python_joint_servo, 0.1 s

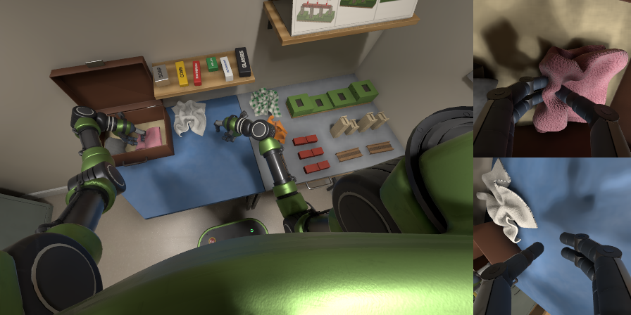R joints -5 -6 107 56 -51 122, 544 -59 101, 36 39 -85, -57 -63 -53, 22, tips 0 -20 145, 12 19 147, -12 19 147. L joints 21 38 45 48 -101 70, 638 321 35, 0 -19 -98, 0 -98 19, 9, tips 0 12 143, 12 -13 145, -12 -14 146. Torso joints 656. Base. Camera 91 -13 839, 40 -10 -91, -24 -97 0
right.servo_j([-0.086, -0.099, 1.874, 0.972, -0.899, 2.123])
right.gripper.move(0.022)
right.move_thumb(0.000, -0.020, 0.145)
right.move_index(0.012, 0.019, 0.147)
right.move_middle(-0.012, 0.019, 0.147)
left.servo_j([0.363, 0.661, 0.777, 0.832, -1.759, 1.227])
left.gripper.move(0.009)
left.move_thumb(0.000, 0.012, 0.143)
left.move_index(0.012, -0.013, 0.145)
left.move_middle(-0.012, -0.014, 0.146)
torso.move(0.656)
base.move(0.000, 0.000, 0.000)

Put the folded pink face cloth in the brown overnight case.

right.move_middle(-0.012, 0.019, 0.146)
left.servo_j([0.369, 0.666, 0.760, 0.830, -1.755, 1.216])
left.gripper.move(0.029)
left.move_thumb(0.000, 0.025, 0.146)
left.move_index(0.012, -0.023, 0.146)
left.move_middle(-0.012, -0.023, 0.147)
